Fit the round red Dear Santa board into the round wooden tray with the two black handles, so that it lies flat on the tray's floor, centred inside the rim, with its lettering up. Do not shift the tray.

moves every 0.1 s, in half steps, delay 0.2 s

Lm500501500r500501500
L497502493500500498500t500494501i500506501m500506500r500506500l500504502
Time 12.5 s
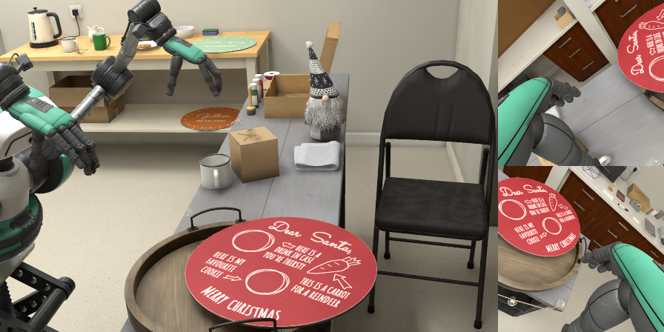C524 R409610501499600500598501483096t515488623i521606624m504606625r487607622l472604602e345620459 L460611606499600500401499517096t515512623i521394624m504394625r487393622l472396602e397614665

L495508481499502496500t500489501i500511501m500512500r500512500l500509504
L489518464497504491500t500488501i500512501m500512500r500512500l500508504
L486528447498504488500t500487500i500512500m500512500r500512500
R498498500 L482536430497504483500t500488500i500511500m500512500r500512500l500505503
L479544416495506479500t500488500i500511500m500512500r500512500l501510503e506506499
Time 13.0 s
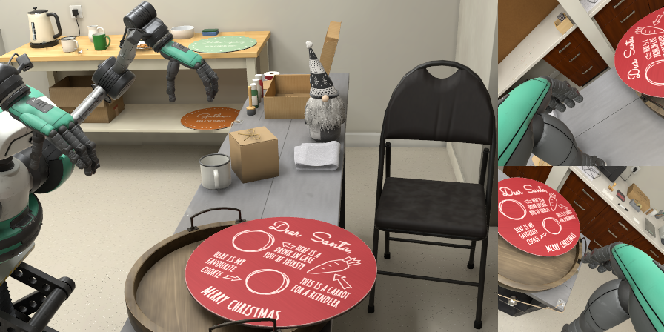C524 R409610501499600500598501483096t515488623i521606624m504606625r487607622l472604602e345620459 L458614601504600499402504519079t515500624i521406626m504406625r488406622l472404606e397615665

L476550409495508477500t500487500i500511500m500512500r500512500l501508502e507504495
L476554407495508479500t500489500i500511500m500512500r500512500l500510501e512504488
L478554408493508479500t500490500i500511500m500511500r500510500l499507499e515504480
L480554408493508479500t500497500i500506500m500505500r500505500e518502474
L482558410493508479500t500498500i500504500m500503500r500503500l500507499e521504467
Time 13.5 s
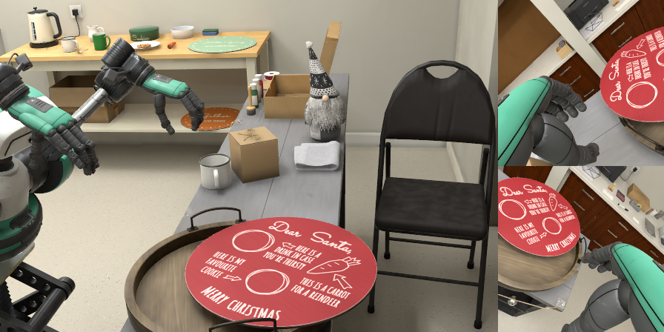C524 R409610501499600500598501483096t515488623i521606624m504606625r487607622l472604602e345620459 L454626578522597495406523524042t515482624i521424626m504425625r488424622l473418611e399617664

L482558410492508476500t500501500l500504500e522502461
L484562410491508478500t500493499i500505499m500503499l500504500e525506455
L485562413491508478500t500498500i500500499m500501500e526506447
L489566415493508479500t500495499i500502499m500501499e525506441
L491568416491508478500t500501500i500498500m500499500l500501500
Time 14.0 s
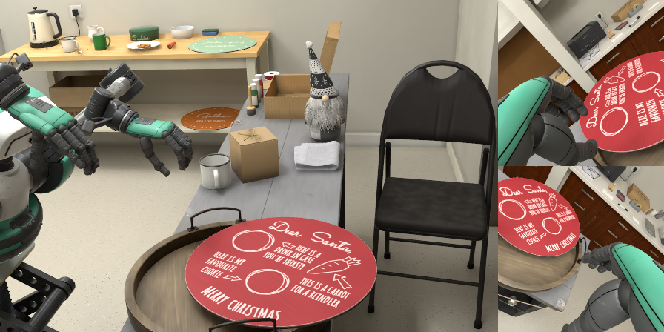C524 R409610501499600500598501483096t515488623i521606624m504606625r487607622l472604602e345620459 L450641554541590487414543528031t515477624i521432625m504430625r488429622l473426609e405617655

L492572420491508478500
L496576422491508478500i500498501
L501580427491508478500e525534427
L506584434489508478500e523542429
L511582445491506478500e522546439
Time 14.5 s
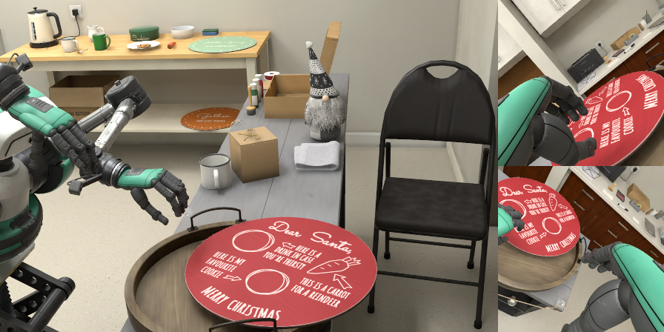C524 R409610501499600500598501483096t515488623i521606624m504606625r487607622l472604602e345620459 L449660532556580477426560530032t515476624i521430625m504430625r488429622l473427609e412622637

L516574460493506483500e516546452
L516558474494506487500e511538467
L514544486495504491500e509532481
L509522495497502493500e504518488
L502510500e501504496
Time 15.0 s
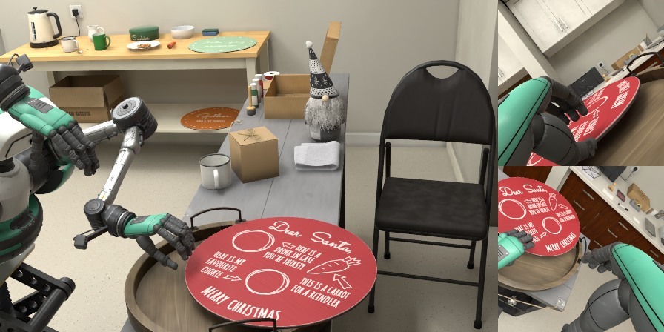C524 R409610501499600500598501483096t515488623i521606624m504606625r487607622l472604602e345620459 L452678521566569469438573530032t515476624i521429626m504430625r488429622l473427609e417633623

hold
L500500500
hold
L507504497
L516514490
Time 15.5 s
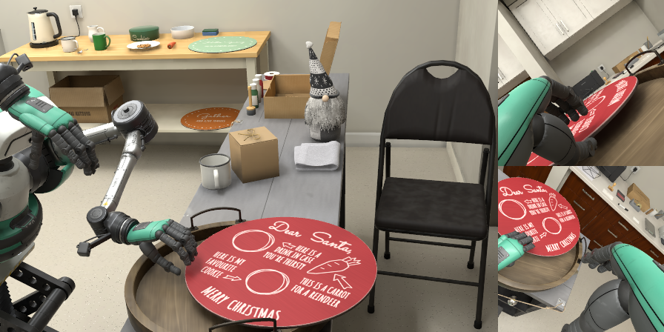C524 R409610501499600500598501483096t515488623i521606624m504606625r487607622l472604602e345620459 L453681520567567468440574529032t515476624i521429626m504430625r488429622l473427609e417635622

L524522486
L533520483i500501500r500501500
L533514483t500496501i500506500m500504501r500505500l500505500
L528508486r500505500
L517502493t500496500i500506500m500505500r500505500l500505500e499502492
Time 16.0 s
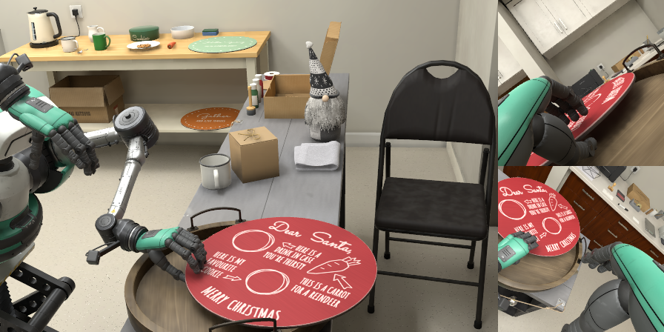C524 R409610501499600500598501483096t515488623i521606624m504606625r487607622l472604602e345620459 L459685517567567468439574529032t515477624i521430626m504430625r488430622l473427609e418638620

L509498497498500500500t500499500i500506500m500506500r500505500l500505500e499496496
Li500501500m500506500r500505500l500505500
Lt500497499i500502499m500500499r500506500l500506500
L500492500t501479494i500509497m500503498
L500480500496500501500t503464486i499517494m500508496
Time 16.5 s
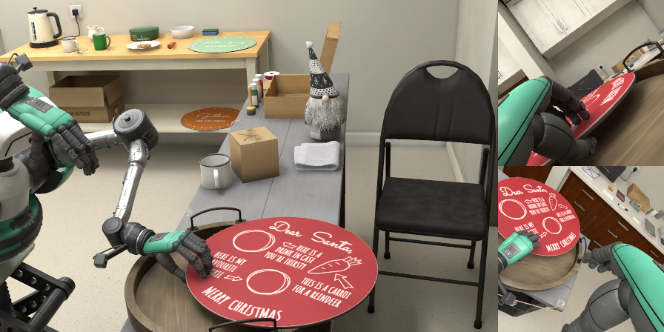C524 R409610501499600500598501483096t515488623i521606624m504606625r487607622l472604602e345620459 L462685516567567468440574529025t515476625i521437626m504436626r488438622l473436609e418639618

L502462500491500503500t504459481i499521492m500511496r501507497
L504452503489500504500t503466484i499521491m501513494r501510496e498482516
L508444503487498506500t503473488i499522491e497480520
L510440504485498504500t502476489e498484516
L510440504486498502500r501510496e498486514
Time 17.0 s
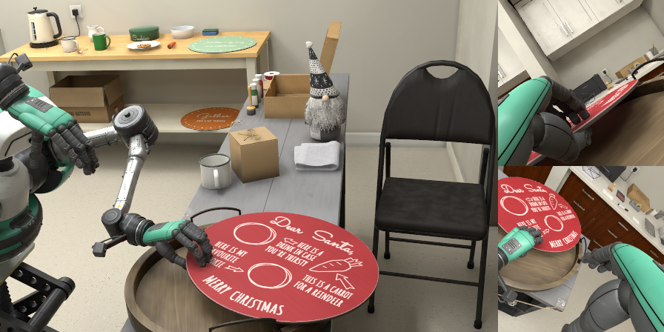C524 R409609501499600500598501483096t515488623i521606624m504606625r487607622l472604602e345620459 L463677516568564463440577524008t516460620i521439625m504436625r488439622l473439609e418637620

L506444503486496502500t503473487i499520491m500511496l500503500e497486508
L498450502488496502500e496486501
L486458500492496501500
L482472497494498499500t504471486i502519492m500508497l500502500
L484480498
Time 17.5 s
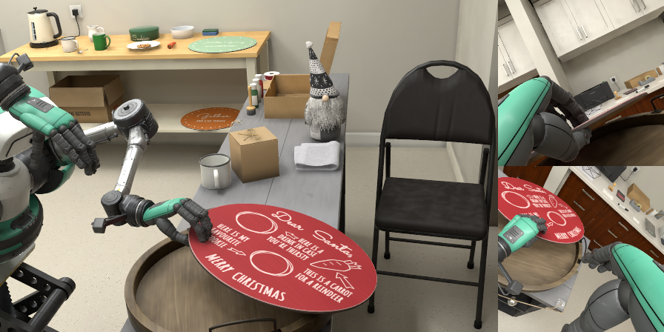C524 R409610501499600500598501483096t515488623i521606624m504606625r487607622l472604602e345620459 L465663516569559458440579512003t515461622i518445623m505443623r488444620l473442609e417634622

L488490498
Lt505469484i503519491m500508497l500502500
hold
hold
L486494498498500500500
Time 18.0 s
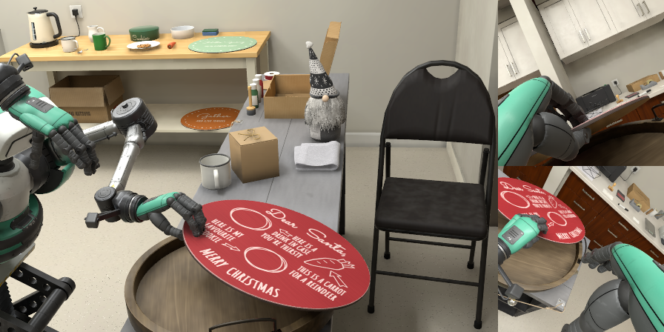C524 R409610501499600500598501483096t515488623i521606624m504606625r487607622l472604602e345620459 L462660515570557457441580510002t514461622i518445624m505444623r488445620l473444609e417633622

L472490496
L453484493498498498500e494486487
L440478493e491482482
L432476492498500498500e493484483
L434476492498500498500e489482480
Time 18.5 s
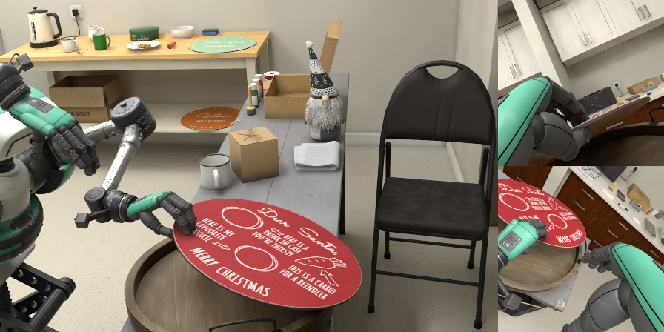C524 R409610501499600500598501483096t515488623i521606624m504606625r487607622l472604602e345620459 L456658514571555457442581509002t515461622i520445624m505444623r488445620l473445609e416632621

L443486491
L453492493500498498500
L464496494
L474496496
L482498499498500500500
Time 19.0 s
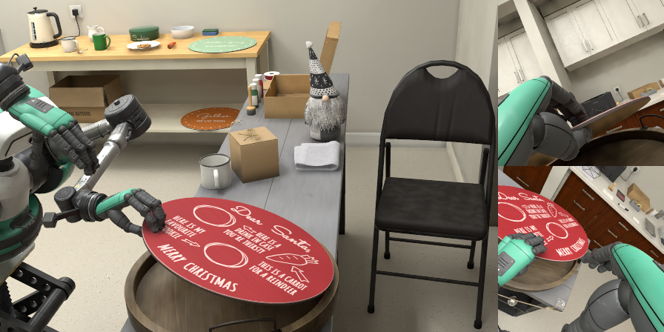C524 R409610501499600500598501483096t515488623i521606624m504606625r487607622l472604602e345620459 L441654512573553457444583508001t515461622i520445624m505445623r488446620l473445609e414628616

L488500500t505468484i500520491m500508497r500503499l500501500
L492512499498500502500
L494526499
L492546499500500500500e502518484
L492560499507502497500e501516482
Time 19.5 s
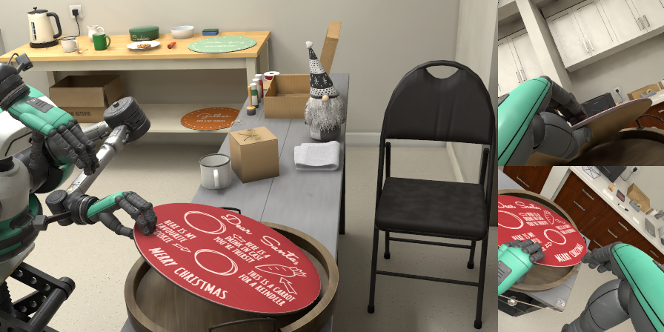C524 R409610501499600500598501483096t515488623i521606624m504606625r487607622l472604602e345620459 L438656511573553456444583507001t516461623i520446624m504446624r488447619l473445609e414629613

L494566499510502498500e502516486
L496566499512504500500t503474488i500515493m500506497r500502499e502518486
L498558500513504506500t501490497i500505498m500502499r500501500e503518492
L502552500514504512500t501500500i500499500m500501500r500500499l500499500e506514503
L506534499513502518500t500500499i500498500m500499500r500499500l500498500
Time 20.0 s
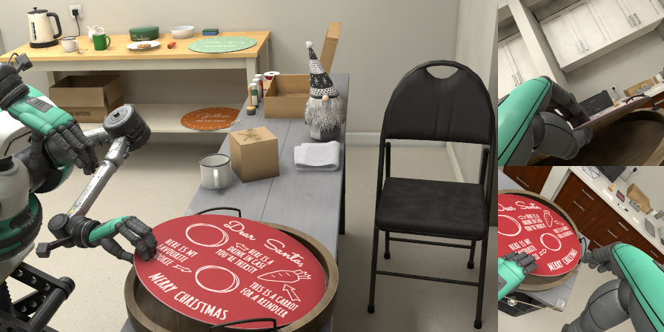C524 R409610501499600500598501483096t515488623i521606624m504606625r487607622l472604602e345620459 L436671511573554458447584514003t515463623i520446624m504445624r488446620l473446609e414633609

L508526501513502518500t500499499i500498500m500499500r500498500l500497500
L508512501510502514500t500497499i500498500m500498500r500497501l500497500
L506506503507502509500t500500499i500494500m500495500r500493501l500493500
L504502503t499499500i501492501m500493501r500493501l499490500
L502500502502500502500i501492501m500493501r500494501l500493500
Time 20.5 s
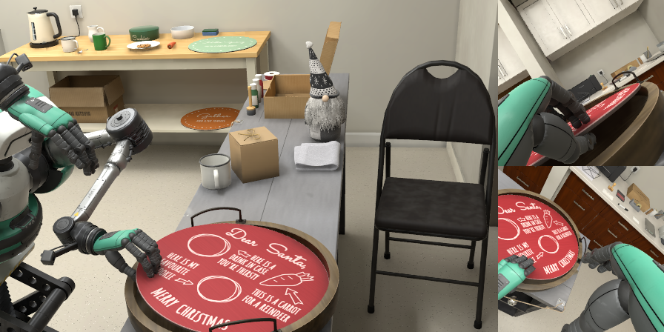C524 R409610501499600500598501483096t515488623i521606624m504606625r487607622l472604602e345620459 L437680511566565463439575523014t516471624i520442624m504441624r488443620l473442609e415636610

Lt498498500i501497501m500497501l500496500
Lt498497499r500498501
L500494500m500501500l500499500
L490494498t498496499m500501500
L478494497
L468496495
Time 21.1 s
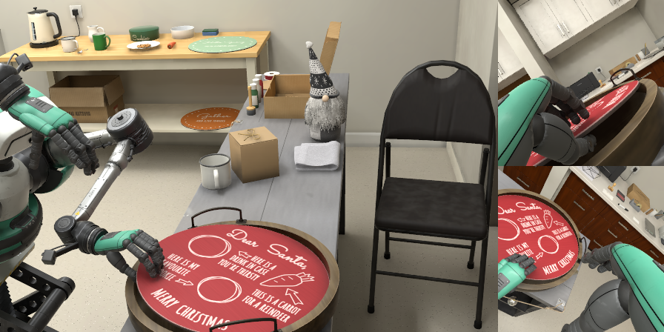C524 R409610501499600500598501483096t515488623i521606624m504606625r487607622l472604602e345620459 L437680511565567464438574524022t515473624i521435626m504435625r488436621l473434609e416636611

L466496495t499496500
L462492494t500496500e502522488
L460486494t500499500i500497500m500497500r500496500l500497500e505534491
L466472497t501507500i500491500m500491500r500490500l500491500e508534499
L474454496t501503500i500499500m500498500r500498500l500498500e508534501
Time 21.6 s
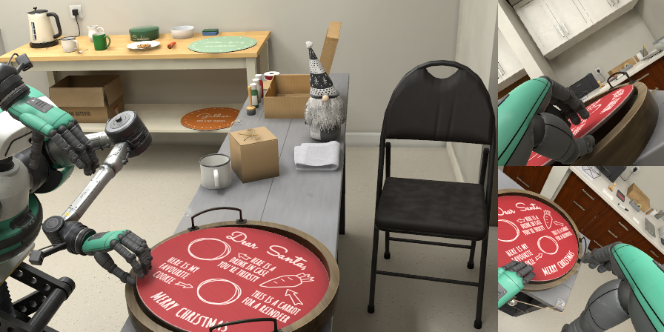C524 R409610501499600500598501483096t515488623i521606624m504606625r487607622l472604602e345620459 L429679510565566464438574524020t514471624i521435626m504436625r488436621l473433609e415638608

L482430497t501507500i500496500m500495500r500496500l500496500e505520505
L488418498t501510500i500493500m500492500r500493500l500492500
L490418498t501515500i500486500m500486500r500487500l500489500
L492432499t500517500i500483500m500483500r500483500l500486500
L496452499500500500500t500518500i500482500m500483500r500483500l500486498
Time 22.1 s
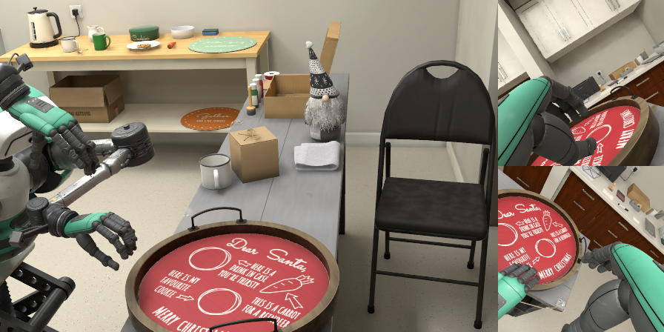C524 R409609501499600500598501483096t515488623i521606624m504606625r487607622l472604602e345620459 L423665509565567464437574524035t515478625i521428626m504428625r488428622l473425610e416643608

L500472500t500514500i500486500m500487500r500486500l500489497
L500486500l500492497
Lm500497500
hold
hold
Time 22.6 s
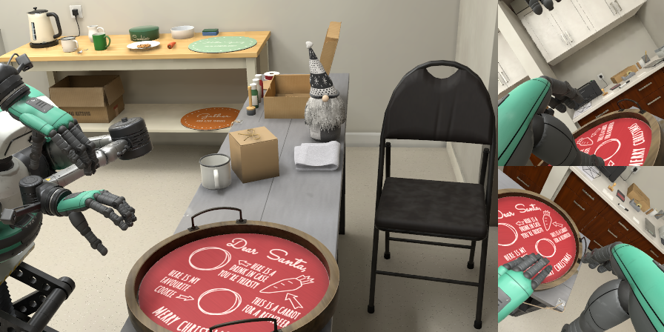C524 R409610501499600500598501483096t515488623i521606624m504606625r487607622l472604602e345620459 L423654509565567464437574524081t515501625i521405626m504405625r488405622l473407608e416640608

hold
hold
hold
hold
hold
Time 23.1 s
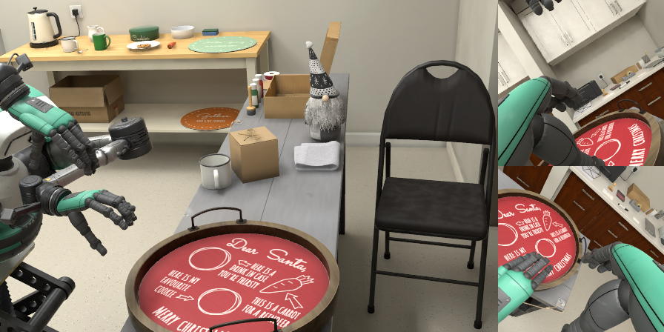C524 R409610501499600500598501483096t515488623i521606624m504606625r487607622l472604602e345620459 L422654509565567464437574524083t515502625i521404626m504404625r488404622l472403606e416640608

hold
hold
hold
hold
hold
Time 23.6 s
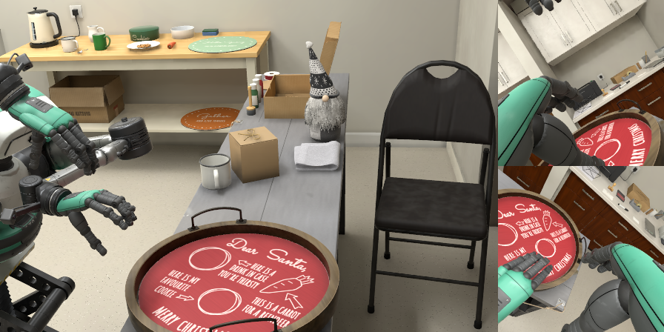C524 R409610501499600500598501483096t515488623i521606624m504606625r487607622l472604602e345620459 L422654509565567464437574524083t515502625i521404626m504404625r488404622l472403606e416640608

done
